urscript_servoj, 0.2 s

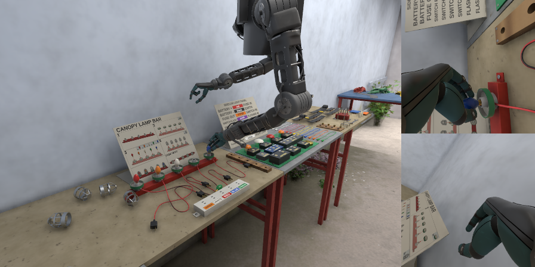R joints -59 23 7 134 -4 -2 22, 318 -273 327, 57 10 -81, 80 15 58, 16, tips 15 25 125, 15 69 126, 7 44 74, -10 40 66. L joints -14 13 -59 82 -74 -15 15, 244 -83 84, 74 -2 -67, 1 100 -2, 22, tips 14 -28 124, 24 -64 125, 6 -66 125, -10 -43 56. Torso joints 671. Base. Camera 342 1120 588, -4 -95 -32, -100 5 -2
servoj([-1.0368, 0.3950, 0.1275, 2.3460, -0.0624, -0.0419, 0.3787]) # right
rq_move(212) # right
set_thumb([0.015, 0.025, 0.125]) # right
set_index([0.015, 0.069, 0.126]) # right
set_middle([0.007, 0.044, 0.074]) # right
set_ring([-0.010, 0.040, 0.066]) # right
servoj([-0.2530, 0.2218, -1.0255, 1.4235, -1.2920, -0.2553, 0.2542]) # left
rq_move(195) # left
set_thumb([0.014, -0.028, 0.124]) # left
set_index([0.024, -0.064, 0.125]) # left
set_middle([0.006, -0.066, 0.125]) # left
set_ring([-0.010, -0.043, 0.056]) # left
set_torso([0.671])
set_base([0.000, 0.000, 0.0000])

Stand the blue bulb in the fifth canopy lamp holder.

set_thumb([0.015, 0.024, 0.124]) # right
set_index([0.015, 0.068, 0.125]) # right
servoj([-0.2508, 0.2215, -1.0253, 1.4229, -1.2904, -0.2541, 0.2539]) # left
rq_move(148) # left
set_thumb([0.014, -0.017, 0.124]) # left
set_index([0.024, -0.077, 0.125]) # left
set_middle([0.006, -0.077, 0.125]) # left
set_ring([-0.010, -0.041, 0.061]) # left
set_base([0.000, 0.000, 0.0001])
